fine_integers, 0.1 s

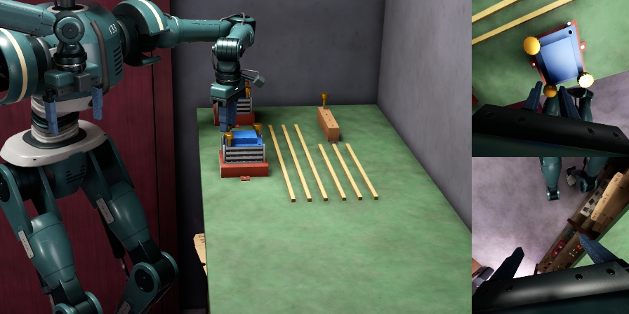R 291 -198 1052, 0 0 -100, 0 100 0, 110. L 316 276 914, -2 0 -100, 22 -98 -1, 32. Base. Camera 1562 -1133 1623, -60 70 -39, 76 65 0
29134,-19772,105150,11,31408,23,11000,31615,27588,91385,-31163,-3430,335,3227,0,0,0

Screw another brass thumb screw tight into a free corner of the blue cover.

29122,-19762,105151,10,31408,24,11000,31611,27607,91385,-31148,-3366,367,3745,-8,2,2
